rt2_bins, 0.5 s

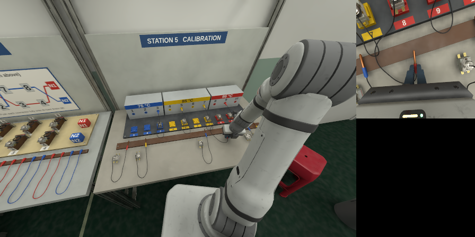R 469 -115 15, 25 0 -97, 4 -100 1, 6. Base. Head 5 46. Camera 4 157 637, 69 6 -72, 9 -100 0

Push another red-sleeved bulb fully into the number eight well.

0 131 129 162 128 128 128 255 128 128 128 128 128
